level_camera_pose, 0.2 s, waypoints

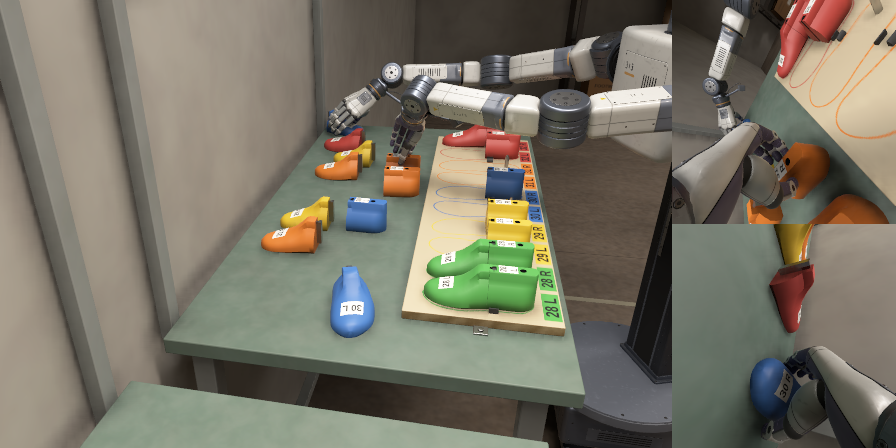R 16 585 1855, -53 77 36, -57 0 -82, 83, tips 15 -2 124, 21 95 126, 4 95 125, -12 97 122, -27 96 107. L 164 540 1446, -33 94 8, -29 -2 -96, 32, tips 15 -24 123, 21 -71 125, 4 -72 125, -13 -73 122, -28 -75 110. Base. Camera 585, -1 45 89, 100 2 0
R504646714447577536443500418083t500500500i500500500m500500500r500500500l500500500 L541635611467594508471498404032t500500500i500500500m500500500r500500500l500500500 B500500500

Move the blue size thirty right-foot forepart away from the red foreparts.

Rl500501500 L541635611467594508471498404038t500504501i500498500m500499500l500499499
